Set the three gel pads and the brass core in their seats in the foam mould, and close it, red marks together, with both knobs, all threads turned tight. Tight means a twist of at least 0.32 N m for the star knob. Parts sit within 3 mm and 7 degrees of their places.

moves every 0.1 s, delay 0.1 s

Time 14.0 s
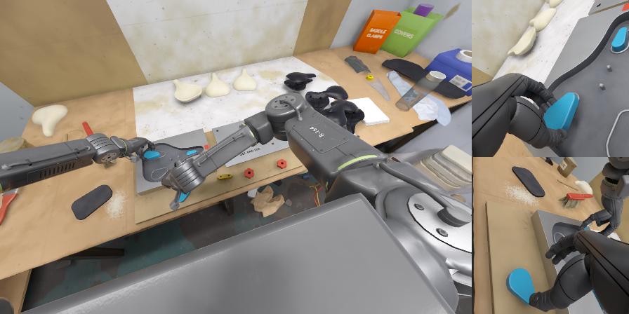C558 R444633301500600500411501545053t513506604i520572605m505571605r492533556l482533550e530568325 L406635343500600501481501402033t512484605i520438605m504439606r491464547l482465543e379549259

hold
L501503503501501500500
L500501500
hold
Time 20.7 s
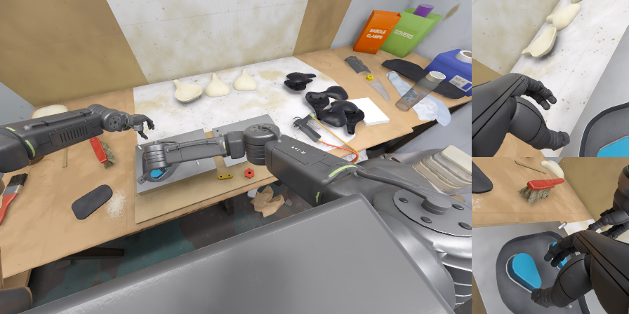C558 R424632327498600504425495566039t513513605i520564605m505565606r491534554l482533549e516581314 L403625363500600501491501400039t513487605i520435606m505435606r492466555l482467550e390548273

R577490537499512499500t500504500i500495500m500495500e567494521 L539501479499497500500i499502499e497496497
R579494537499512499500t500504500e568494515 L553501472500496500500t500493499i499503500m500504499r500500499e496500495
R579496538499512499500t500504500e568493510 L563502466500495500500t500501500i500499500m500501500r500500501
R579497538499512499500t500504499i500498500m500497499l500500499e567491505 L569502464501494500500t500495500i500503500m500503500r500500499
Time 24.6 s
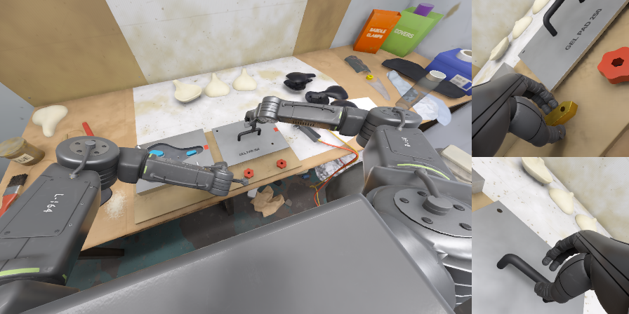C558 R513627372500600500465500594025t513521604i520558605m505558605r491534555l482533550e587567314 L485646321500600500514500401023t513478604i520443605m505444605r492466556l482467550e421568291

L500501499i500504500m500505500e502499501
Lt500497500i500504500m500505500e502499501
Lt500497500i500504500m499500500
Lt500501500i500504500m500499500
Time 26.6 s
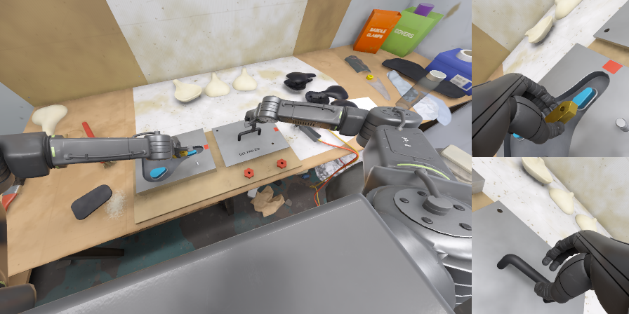C558 R513627372500600500465500594025t513521604i520558605m505558605r491534555l482533550e588567314 L436630340500600500529500404012t513474604i520449605m505450605r492466548l482465543e393547277

L479519506
L492511502r500499499
hold
hold
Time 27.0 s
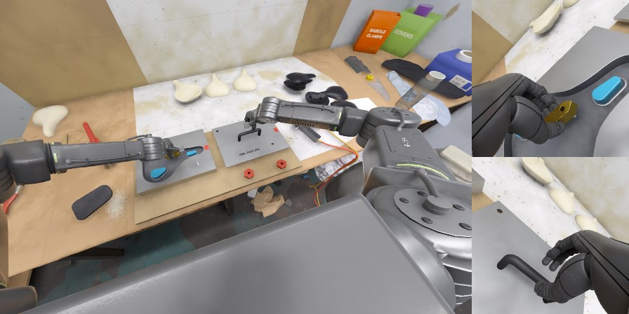C558 R513628372500600500465500594025t513521604i520558605m505558605r491534555l482533550e587567314 L429637342500600500532500405012t513474604i520449605m505450605r492465548l482465543e391551275

hold
hold
hold
hold
L501499499
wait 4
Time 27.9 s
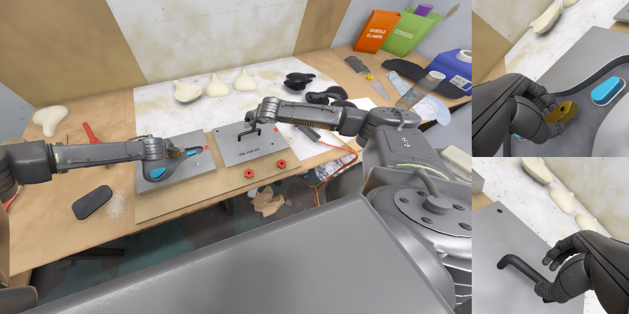C558 R513628372500600500465500594025t513521604i520558605m505558605r491534555l482533550e587567314 L429637342500600500532500405012t513474604i520449605m505450605r492464547l482465543e391551275

L500501498
L500504498
L500506498501501501500
L500506498
L500506498
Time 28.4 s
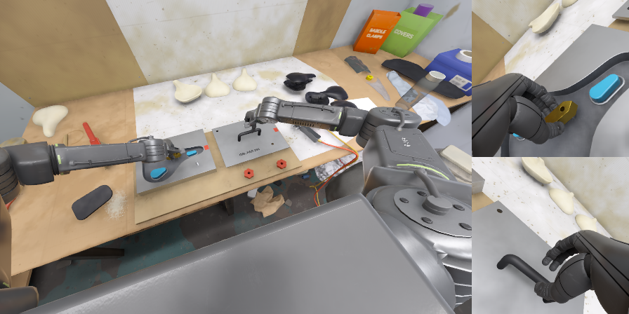C558 R513628372500600500465500594025t513521604i520558605m505558605r491534555l482533550e587567314 L429638342499600501531501405012t513474604i520449605m505450605r492464547l482465543e391552275

L500506499t500487496m499508496
L500507499
L500507499t500489497i499506498m500507497
L500506499t500495499i500502499m500503499
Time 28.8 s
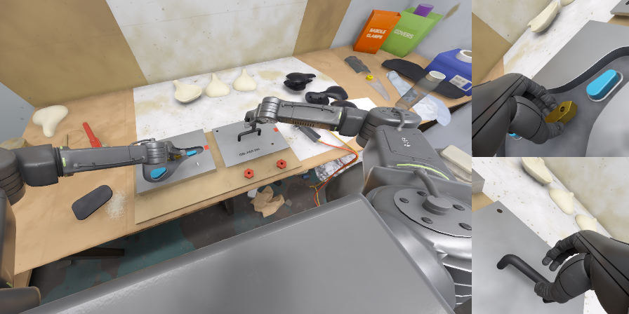C558 R513628372500600500465500594025t513521604i520558605m505558605r491534555l482533550e587567314 L429641342499600501531501405012t513475604i520449605m505450605r492464547l482465543e392554275

Lt501500500i500499500m500499500
Lt500501500m500499500
Lt500501500i500498500m500498500
Lt500502500i500498500m500498500
Lt500503500i500497500m500497500
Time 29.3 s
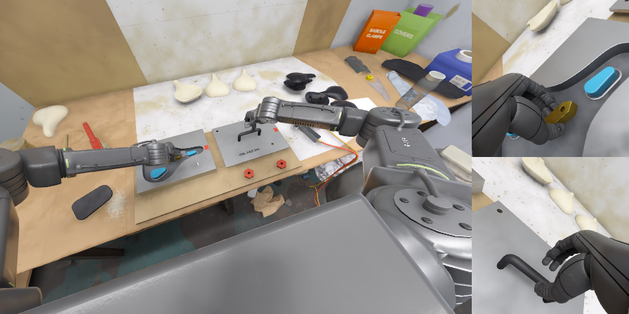C558 R513628372500600500465500594025t513521604i520558605m505558605r491534555l482533550e587567314 L429642342499600501531501405016t513477604i520447605m505448606r492464547l482465543e392555275

Lt500502500
Lt500500499i500497500m500497500r500500501l500501503
R500501499 Lt500499500r500502505
R500505500 Li500499500r500500504l500502505
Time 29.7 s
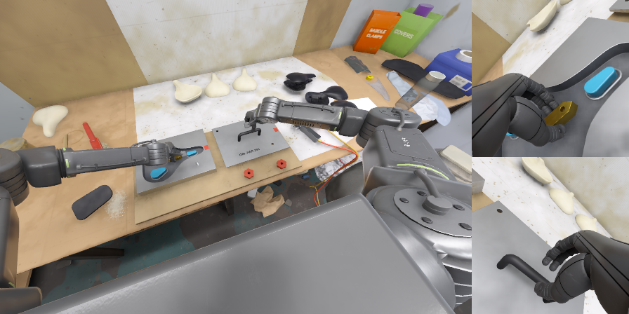C558 R513628372500600500465500594025t513521604i520558605m505558605r491534555l482533550e587567314 L429642342499600501531501405021t513478604i520444605m505445606r492465548l482466544e392555275

R500511500 Lr500501503l500500503
R499518501 Lr500500502l500500502
R499523501 Ll500500501
R499524500 Lr500500502l500500501
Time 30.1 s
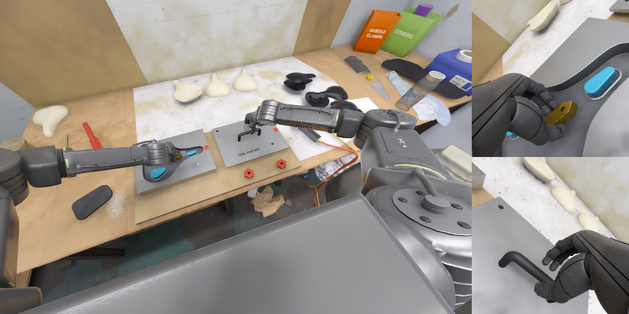C558 R513632372500600500465500594025t513521604i520558605m505558605r491534555l482533550e587569314 L429642342499600501531501405022t513478604i520443605m505444606r492466552l482466548e392555275

R500522498
R501516497 Lr500501502l501501502
R501510496t500504500i500496500m500496500 Ll501501501
R501505497t500505500i500495500m500495500
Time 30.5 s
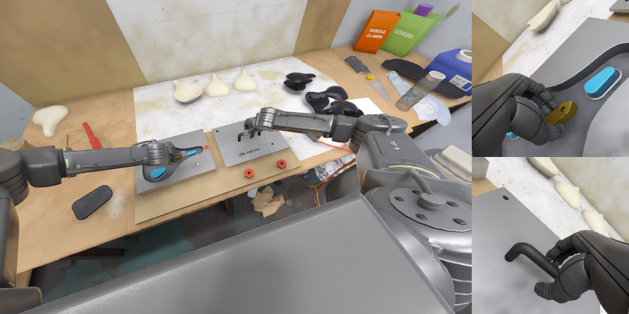C558 R513639372500600500465500594025t513521604i520558605m505558605r491534555l482533550e585572314 L429642342499600501531501405022t513478604i520443605m505444606r492466555l482467550e392555275

R500503498t500505500i500495500m500495500
Rt500504500i500495500m500495500
R500501499t500504500i500495500m500495500
Rt499504500i500495500m500495500
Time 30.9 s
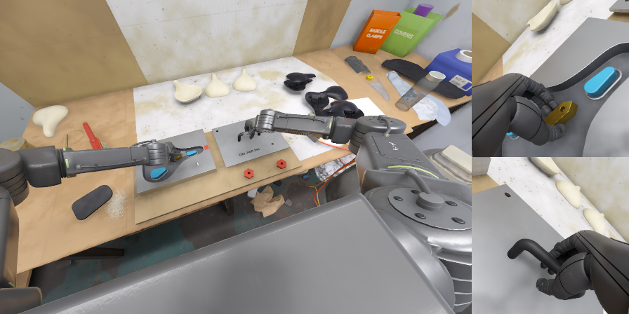C558 R513640372500600500465500594012t513527605i520551605m505551605r491534555l482533550e585573314 L429642342499600501531501405022t513478604i520443605m505444606r492467555l482467550e392555275

Rt499504500i500494500m500495500
Rt500505500i500494500m500495500 L500500499
Rt500505500i499499500m500495500
Rt500505500i499500499m500496500
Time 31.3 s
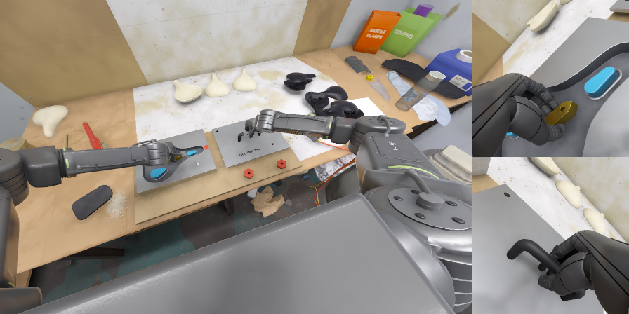C558 R514640372500600500465500594002t513532605i521547606m505545606r491534555l482533550e585573314 L429642342499600501531501405022t513478604i520443605m505444606r492467555l482467550e392555275

Rt500503499i499495499m500498499
R500496499t502517492i497487496m499492495r500500499l501500498 L499493498
R500492499t504531482i495480491m498485490r500500498 L497486497500501500500
R498482498t506538473i493476487m498481487r500500497l501500498 L483478490500504500500e484482486
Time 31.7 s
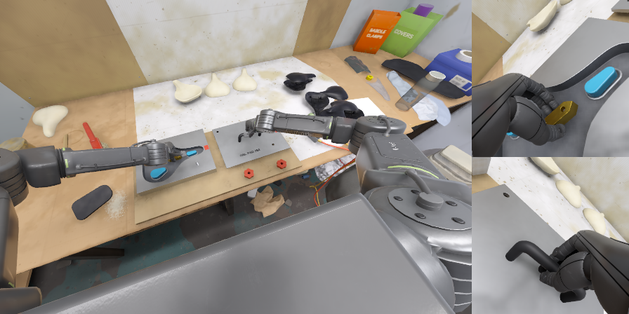C558 R514640372500600500465500594000t513537603i519544606m505541604r491534555l482533549e585573314 L429641342499600501531501405022t513478604i520443605m505444606r492467555l482467550e392555275

R495469497t506536475l501500498 L465474480500508500500e470481468
R483458493t505533476i493476487m499490493r500500498l501500498 L446473470500512500500e459483448
R470449487t505532477m499491494r500500498l500500498 L434476463500515499500e456489433
R455454482i492477487r500500498l500500498 L427480461500517499500e460492425
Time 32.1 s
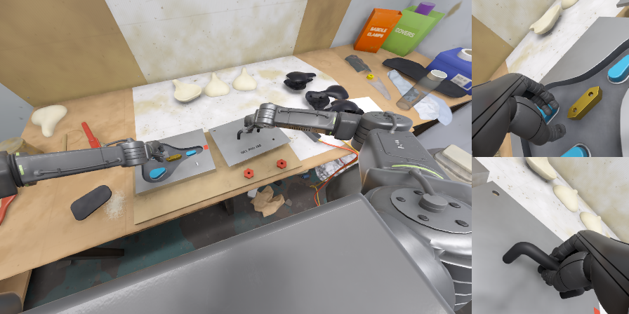C558 R511631370500600500465500594000t513540602i521543606m504534600r492534552l483533547e585571314 L417633336498600501522501402022t513478604i520443605m505444606r492467555l482467550e383549265

R444463478i492476486m499492494r500500498l500500498 L425484460500517499500e468494425
R436476476e453504521 L426486461500517500500e477497431
R432485475r500501498l500501498e446507520 L430487463499516500500e485499439
R431491473e441505518 L442488470500513500500e491499454
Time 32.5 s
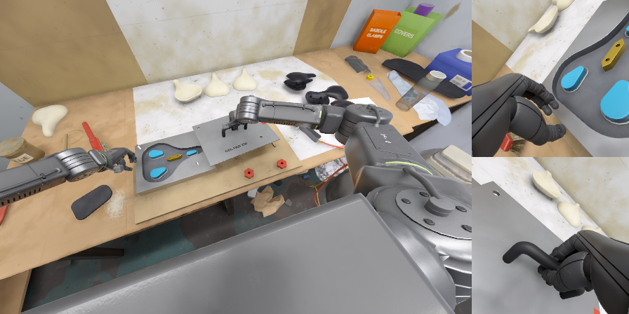C558 R493621364500600500465500594000t513540602i521542605m504534600r492534550l482533545e577570320 L393628323500600500502500400022t513478604i520443605m505444606r492467555l482467550e372547241

R431494473e437496518 L457490477501510500500
R431496472e434483518 L475494486
R432496473500499500500t505531478m499492495r500501499l500501499e432476515 L488497492
R432496473e428469511
